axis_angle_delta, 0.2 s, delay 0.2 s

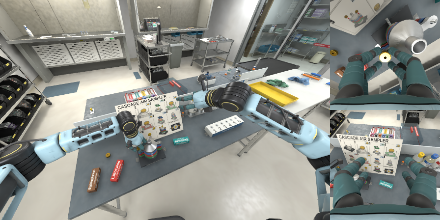R 543 -159 381, 74 35 -57, 42 -91 0, 83, tips 19 -50 131, 19 49 131, -19 49 131, -19 -49 131. L 460 105 136, 2 -7 -100, -34 -94 6, 13, tips 19 14 131, 19 -15 131, -19 -15 131, -19 15 131. Base. Camera 137 -9 698, 73 -7 -68, -10 -100 0

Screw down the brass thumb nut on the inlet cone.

right position: 0.0 0.0 0.0; gripper: 8.2; thumb: 0.0 0.0 0.0; index: 0.0 0.0 0.0; middle: 0.0 0.0 0.0; ring: 0.0 0.0 0.0
left position: 0.0 -0.1 -0.7; rotation: -0.01 0.07 1.00 27.0; gripper: 0.0; thumb: 0.0 -0.8 0.0; index: 0.0 0.9 0.0; middle: 0.0 0.8 0.0; ring: 0.0 -0.8 0.0
base: 0.0 0.0 0.0
